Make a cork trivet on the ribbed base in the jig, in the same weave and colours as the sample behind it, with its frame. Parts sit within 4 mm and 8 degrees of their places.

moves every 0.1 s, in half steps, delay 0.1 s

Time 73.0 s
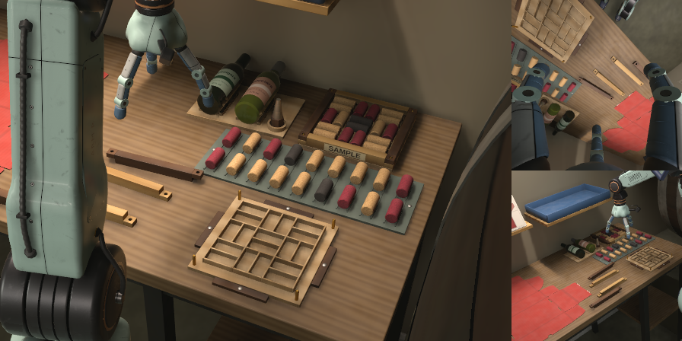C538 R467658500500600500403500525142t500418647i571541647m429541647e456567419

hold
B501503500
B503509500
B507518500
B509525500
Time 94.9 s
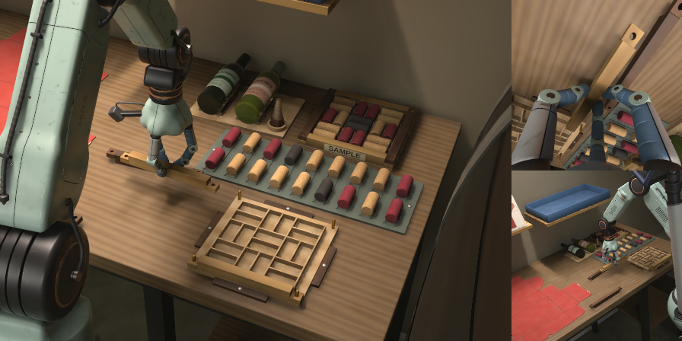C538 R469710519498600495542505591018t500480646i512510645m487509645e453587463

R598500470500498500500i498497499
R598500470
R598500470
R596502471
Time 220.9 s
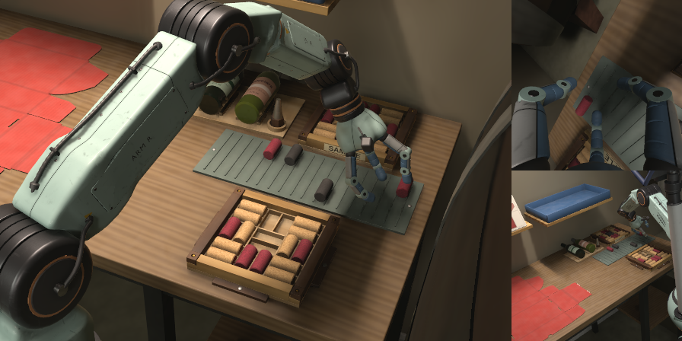C538 R571709510550582471425558532068t500458647i536521646m464521646e489618470

R553506541502498487500
R534506527502498487500
R517502513
hold
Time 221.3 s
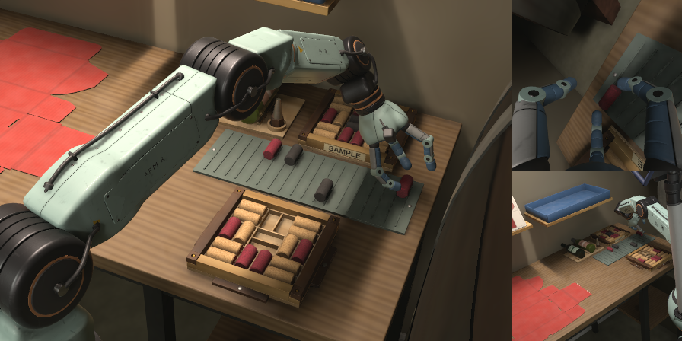C538 R583710520557577472430563532068t500458647i536521646m464521646e494635474

R501500502
hold
hold
R501516502500498500500
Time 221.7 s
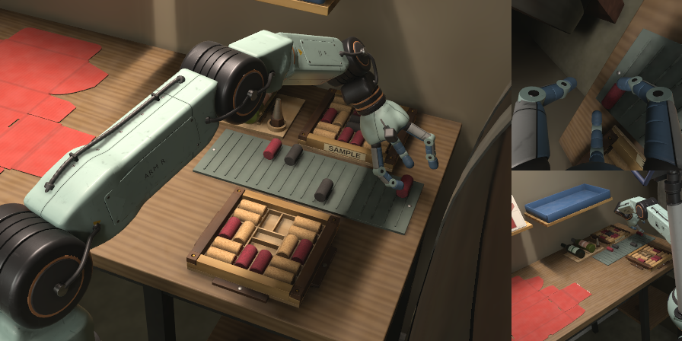C538 R584711520558577473430564532068t500458647i536521646m464521646e494636474

R503530501500496500500t500505500i496497501m504498501
R503528501
R500518500t500505500m504498500
Rt500501500i498499500m502499500
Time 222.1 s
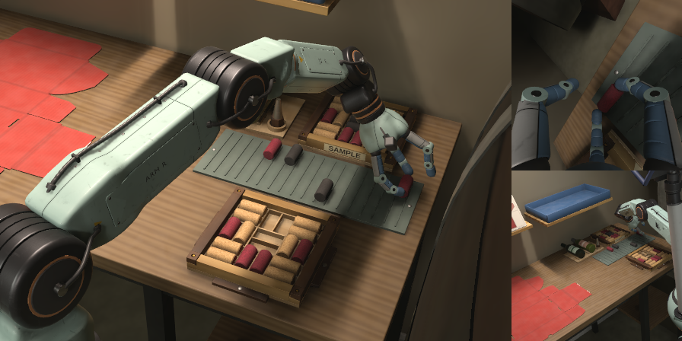C538 R584716521558577474430564531060t500462647i533519647m467519647e494638475

R500502500t500506499i493496498m507496498
Rt500501500i499499500m501499500
Rt500505499i493496498m506496498
Rt500499500i499500500m501500500
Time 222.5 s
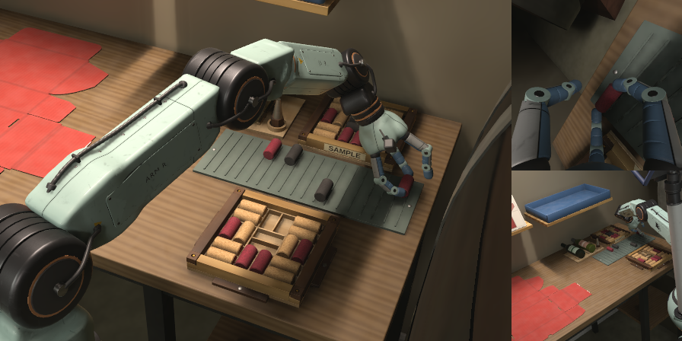C538 R584716521559577474430564531055t500466646i532517647m469517646e494639475

R500498500
R500486500503498501500
R499474498506498503500i498501500
R492468493508500507500i498501500m502501500
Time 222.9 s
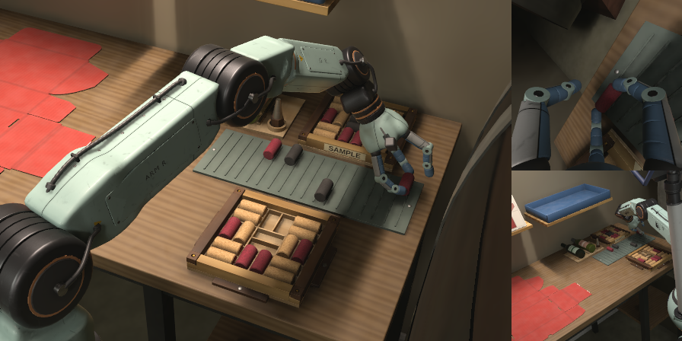C538 R584714521558577476429563531055t500465646i532517647m469517646e494637474

R481470487509500508500
R459478477508500507500i497501500
R438486468508498507500
R422492459509498508500
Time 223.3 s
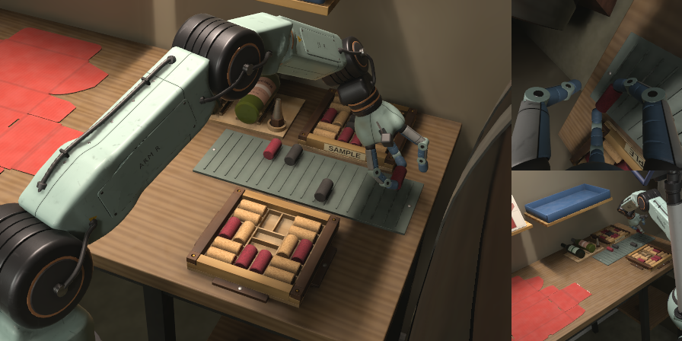C538 R577709517554582481426557535056t500465646i531518647m469518647e492623471

R414496454509500508500i497499499m503500500
R413500455509500508500m503499500
R414502457509500508500
R413502455509500508500
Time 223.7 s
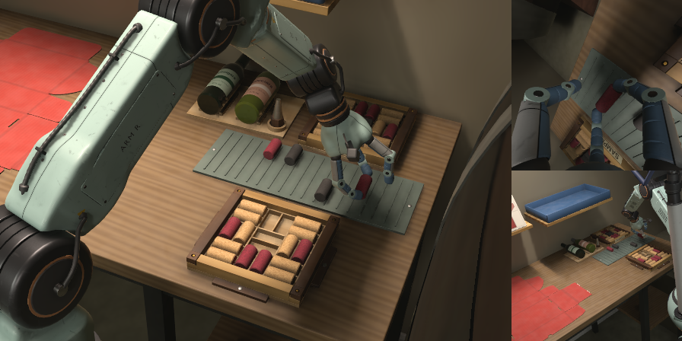C538 R559708507550586489423550539055t500465646i531518647m469518647e483603464

R413500455508500509500i497499499
R413500455508500509500m504499499
R415502456508500509500
R419502458509500508500i497499500
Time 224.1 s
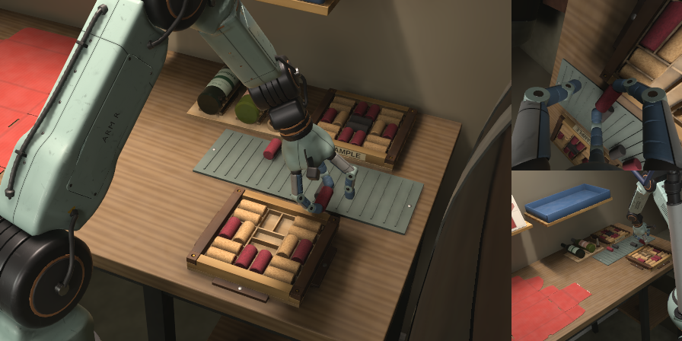C538 R540708497545589495420543541055t500465646i531518646m469518647e474590457

R428502462509500508500m504499499
R449502471508500509500
R469502481507498508500m504499499
R483502491505500504500i496499499
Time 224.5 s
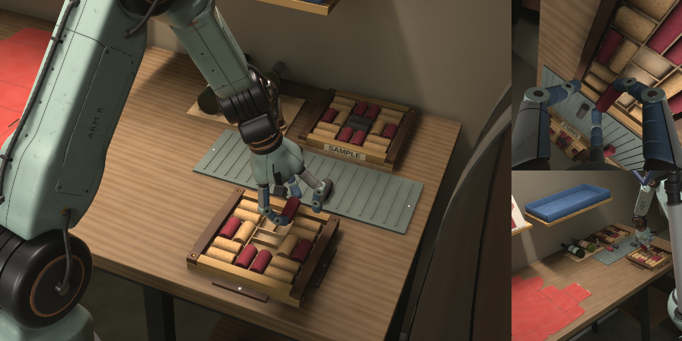C538 R526709489540592501417535544055t500465646i531518647m469518647e468582450

hold
hold
Ri495499499
R500502500
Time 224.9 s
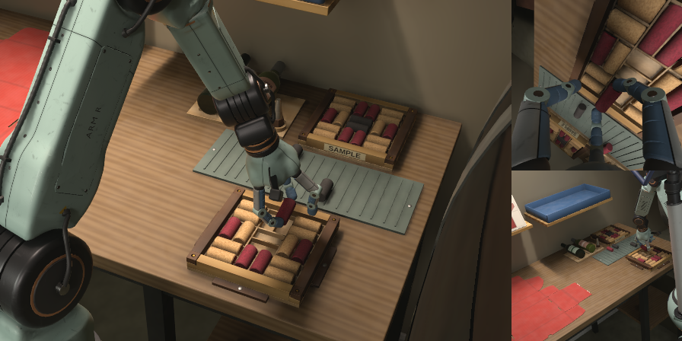C538 R524709489539592502417534544054t500465646i531517647m469517647e467581449

R500514500
R498526501500498500500m505500499
R498530501
R500526500t500493500i501502499m499503499
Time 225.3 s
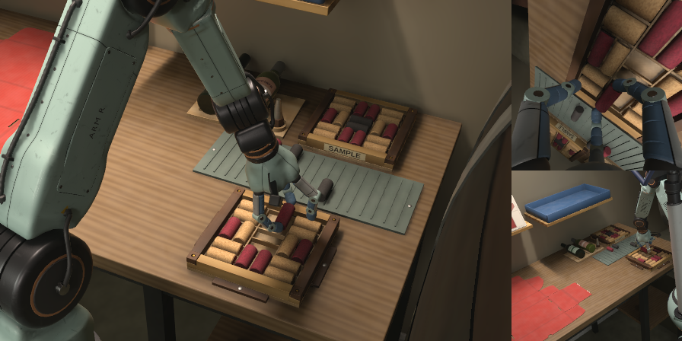C538 R524713489539592503417534544054t500465646i531517647m469517647e468583450

R500516500i502504499m497504499
R500506500i503504499m496504499
R500502500i504503500m497503500
Ri504501501m497501501
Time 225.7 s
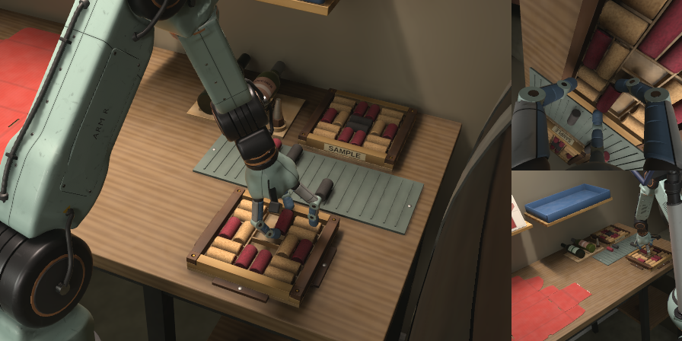C538 R524716489539592503417534544064t500459646i533521646m466521646e470585452

Rm498500501
Rm498499501
R500498500
R500490500496500497500
R499482503493502495500m498500500
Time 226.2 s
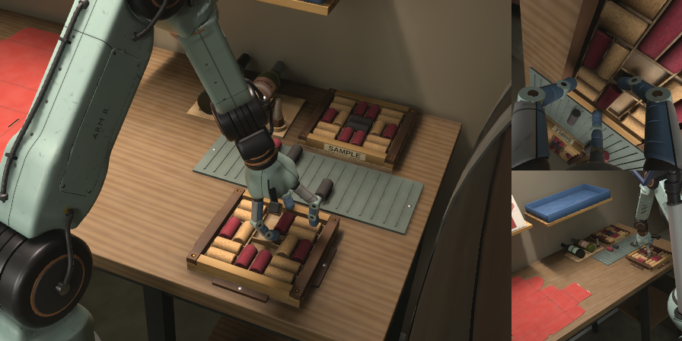C538 R524715489539592502417534543068t500458646i536521647m464521647e470584452

R499480514492502493500m499500500
R498480529491502492500
R495484553489502492500
R495490576489500492500
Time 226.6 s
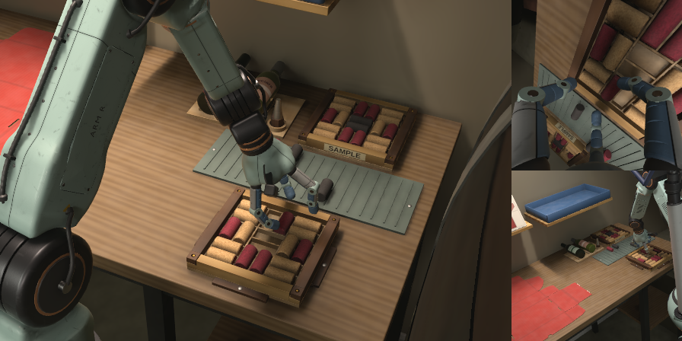C538 R524711493544590496419542542068t500458646i536521647m463521647e467584454

R493496593489500492500
R492498603489502492500
R493500605491502492500
R493500605491500492500
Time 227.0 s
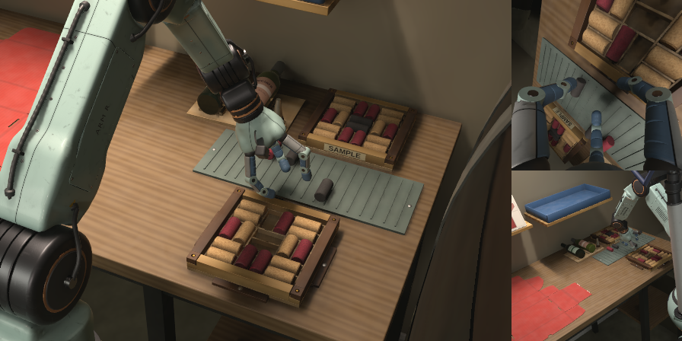C538 R522710514549586487422550539068t500458646i536521647m463521647e465593465

R493500605491500492500
R494502604491502492500
R495504597491500492500
R495506588491500492500
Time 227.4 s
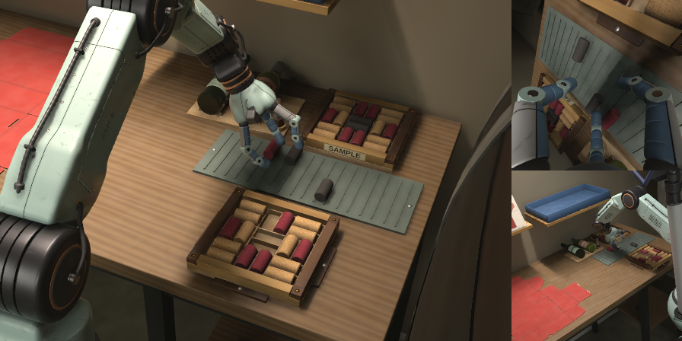C538 R520710536554582480426557535068t500458646i536521647m463521647e463609479

R496504566491500492500
R498504545491500492500
R499502523
hold
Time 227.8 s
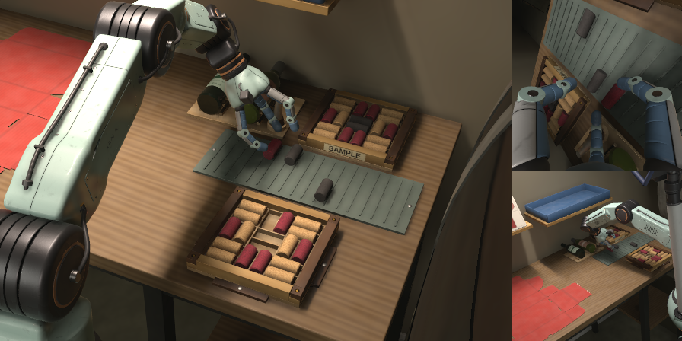C538 R519711549558577474429564531068t500458646i536521647m463521647e461627488

R500498500501500497500
hold
hold
R502514499
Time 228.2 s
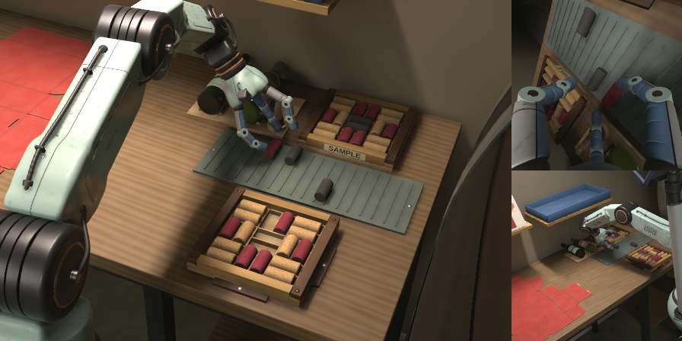C538 R519711549559576474430564531068t500458646i536521647m463521647e461629489

R503528496t500504501i496497500m505498500
R503528496501498502500
R502518499t500505500i496497500m505498500
R502508499500500500500t500502499
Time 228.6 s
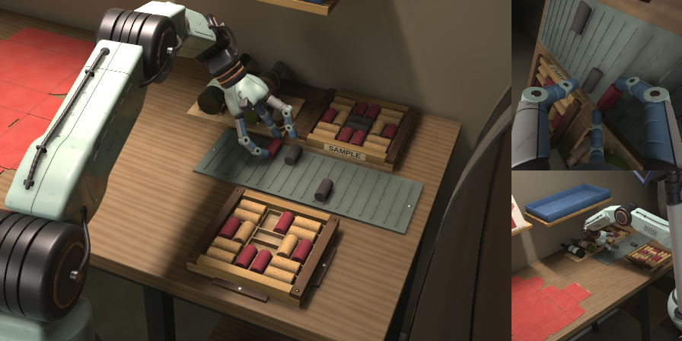C538 R520715549559577474430564531061t500462647i534519647m467519647e461630489

Rt500507498i492495498m508495498
Rt500503500i496498499m504497499
Rt500507499i490495497m510494497
Rt500498501i499501500m500501500
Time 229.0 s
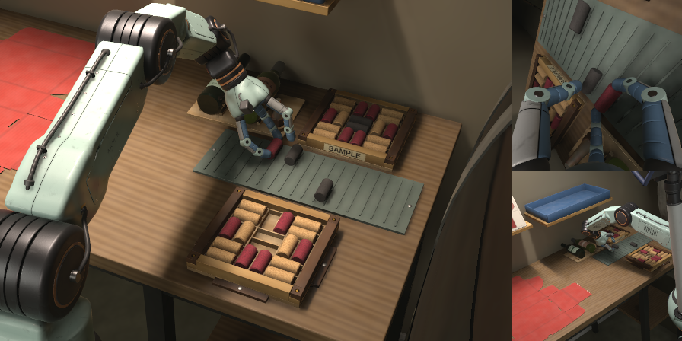C538 R520716549559577474430564531053t500467646i531516646m469516646e461631490

R500498500
R500486500504500503500i499502501m500503501
R501474497507500505500i499502500
R501470486509498508500i498501500m502501500
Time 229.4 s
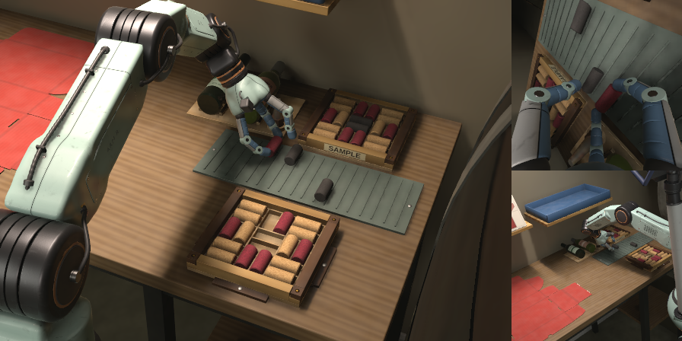C538 R520714549558578476429563532056t500465647i531518647m468518647e461629489

R500470475511498508500
R500476452511500508500
R498486428509500508500i498500500m503500499
R495494413509498508500
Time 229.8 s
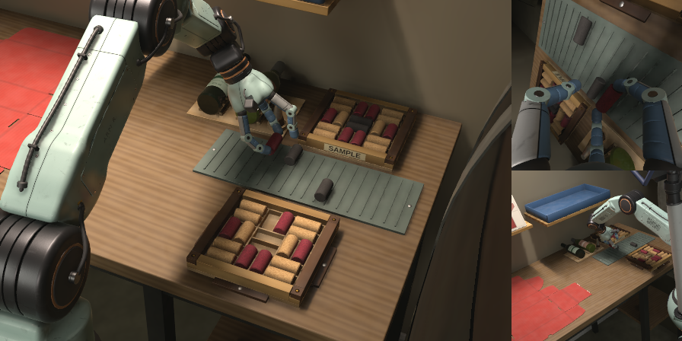C538 R520709541553583483425556536056t500465647i531518647m468518647e462615483

R494496404509498508500
R494498400509500508500i497499500m503499500
R496500399509500508500i497499499
R497502401509500508500i496499499
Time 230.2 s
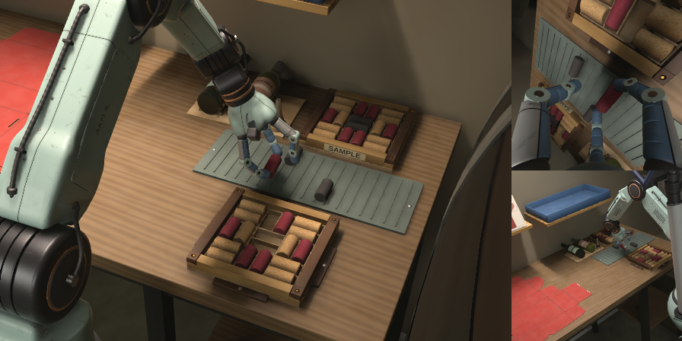C538 R519708520548587490422548539056t500465647i531519647m469518647e463597470

R495502402509500508500i496499499
R495502409509500508500m503499499
R496502420509500508500i496499499
R500500438509500508500
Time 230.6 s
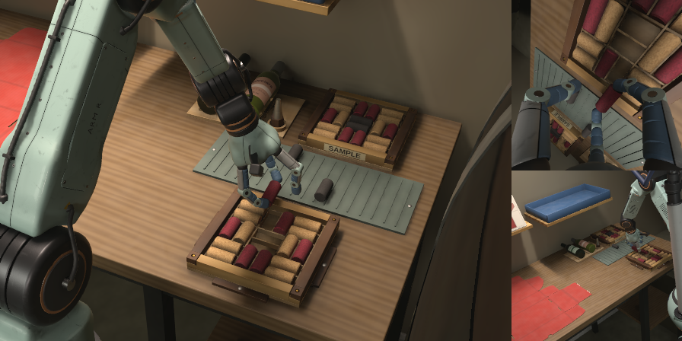C538 R518709499543590498419540542055t500465647i531518647m469518647e463585457

R500500459509500508500i496498499m504499499
R500502479
hold
R500500500m504499499
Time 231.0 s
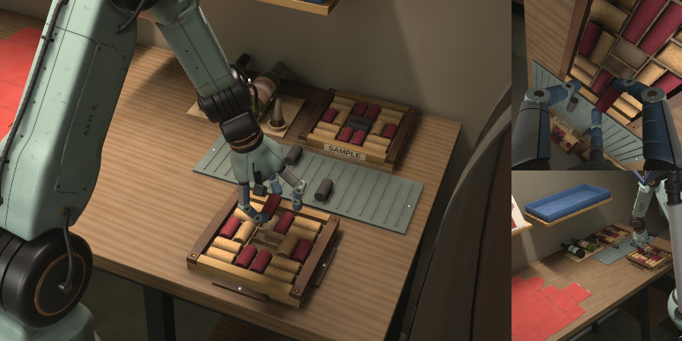C538 R518709492539592503417534544055t500465647i531517647m469518647e464580450

hold
R500502500
R500514500m504499499
R500526500
R500530500i495500499
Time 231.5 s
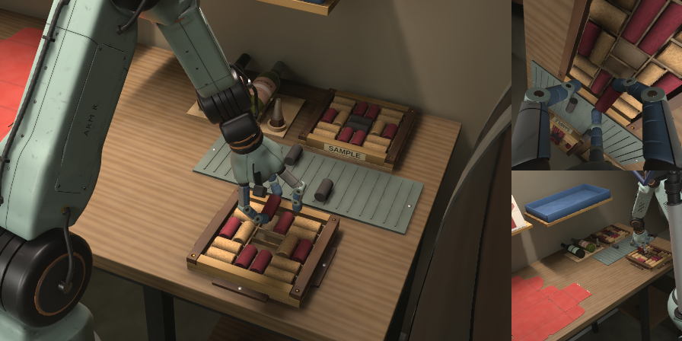C538 R518710491539592503417534544054t500465647i531517647m469517646e465581451

R500526500t500494500i501503500m499502500
R500516500t500493500i503504500m497503500
Ri504504500m496504500
Rm496503500
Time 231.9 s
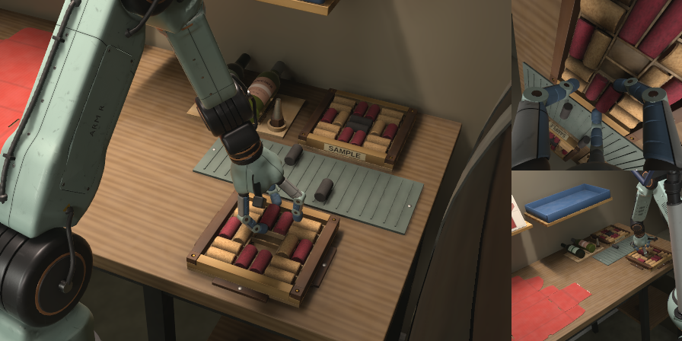C538 R518716492539592502417534544060t500461647i532519647m468519646e467584454

R500500500i503501500
Rm498500500
hold
Rm498500500
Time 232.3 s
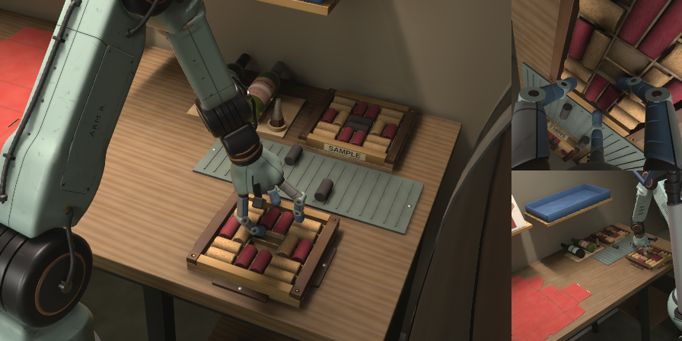C538 R518716491539592503417534544067t500458647i536521647m465521646e467584454

R502492499498500501500
R503482501495500503500
R509478508493500504500
R519482517493500504500
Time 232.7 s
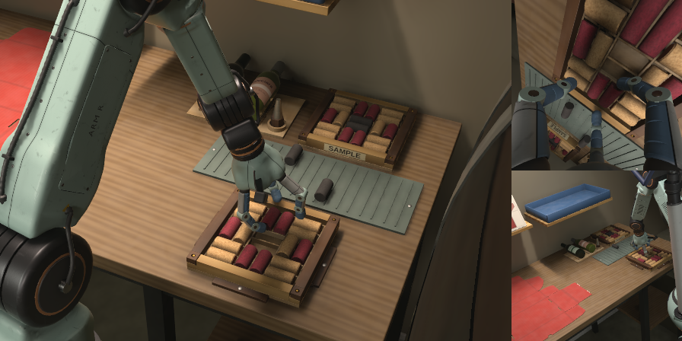C538 R518713492538593500416534543068t500458647i536521647m464521646e466583453

R538486534493500504500
R555492549491500505500
R568498560490500503500
R575500563492500502500
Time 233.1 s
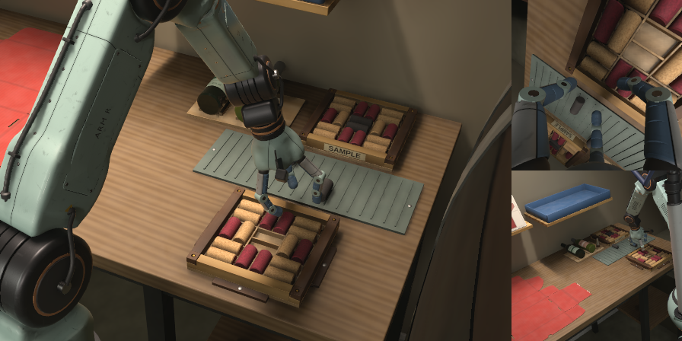C538 R528711500534594494415534541068t500458647i536521647m464521646e470587456

R571502561493500504500
R563504554493500504500
R548506540494500501500
R532506528494498501500
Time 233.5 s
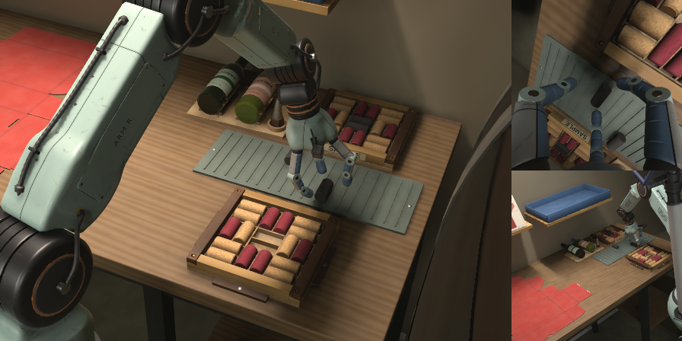C538 R542711513531594488414533539068t500458647i536521647m464521646e478600464

R515502514
R505500504
hold
hold
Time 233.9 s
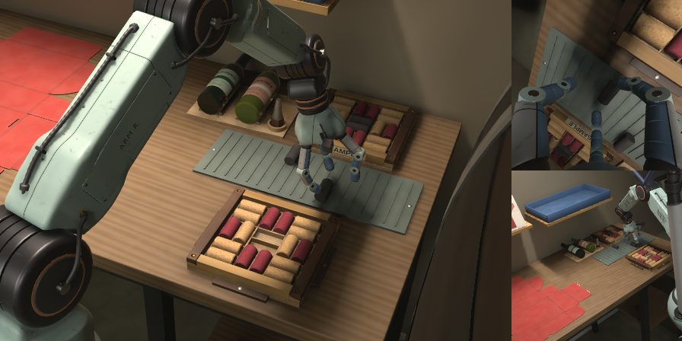C538 R545712516531594486414534538068t500458647i536521647m464521646e481605467

R500514500
R500528500t500505500i496497500m504498500
R500526500
R500516500499502498500t500505500i496497500
